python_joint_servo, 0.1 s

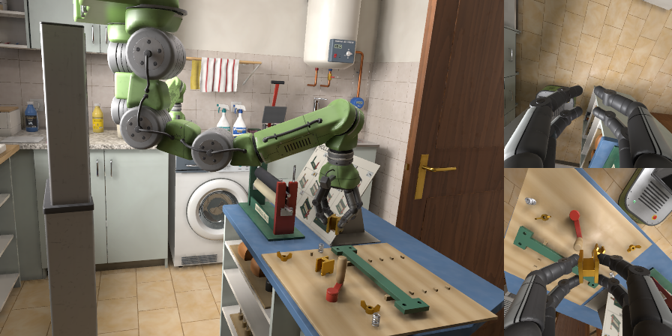R joints 30 -8 72 50 131 143 -26, 485 -402 185, 11 7 -99, -53 85 0, 22, tips 18 -18 146, 18 20 146, -18 20 146, -18 -19 146. L joints 58 0 72 40 121 146 -111, 326 596 197, 0 0 -100, 99 11 0, 16, tips 18 16 147, 18 -16 147, -18 -16 147, -18 16 147. Torso joints 788. Base. Camera -118 -1154 524, 42 88 -23, 91 -42 6
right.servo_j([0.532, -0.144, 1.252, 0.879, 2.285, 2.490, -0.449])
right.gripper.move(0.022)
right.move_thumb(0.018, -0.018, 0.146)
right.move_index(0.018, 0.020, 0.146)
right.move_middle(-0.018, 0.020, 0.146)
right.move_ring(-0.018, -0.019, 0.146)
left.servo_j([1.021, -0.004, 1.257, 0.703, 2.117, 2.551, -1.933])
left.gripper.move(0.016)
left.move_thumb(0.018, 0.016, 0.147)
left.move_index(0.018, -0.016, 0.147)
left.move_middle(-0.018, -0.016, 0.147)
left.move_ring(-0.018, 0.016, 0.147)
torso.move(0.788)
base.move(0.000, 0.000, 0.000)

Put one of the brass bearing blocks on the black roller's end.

right.servo_j([0.414, -0.125, 1.310, 0.866, 2.200, 2.593, -0.346])
right.gripper.move(0.008)
right.move_thumb(0.018, 0.009, 0.132)
right.move_index(0.018, -0.018, 0.125)
right.move_middle(-0.018, -0.019, 0.125)
right.move_ring(-0.018, 0.019, 0.124)
left.servo_j([1.021, -0.003, 1.256, 0.702, 2.117, 2.551, -1.933])
left.move_index(0.018, -0.015, 0.147)
